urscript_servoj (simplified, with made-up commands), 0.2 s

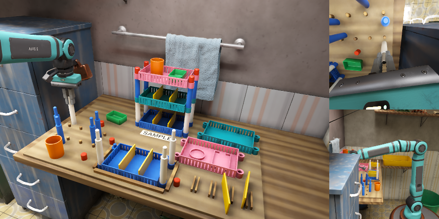R joints -26 1 103 0 77 2, 599 263 126, 0 0 -100, -41 91 -1, 11. Camera 111 -514 563, 75 46 -48, 55 -84 5
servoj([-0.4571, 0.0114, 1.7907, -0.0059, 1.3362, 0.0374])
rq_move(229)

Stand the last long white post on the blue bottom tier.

servoj([-0.4575, 0.0105, 1.7845, -0.0060, 1.3437, 0.0377])
rq_move(255)
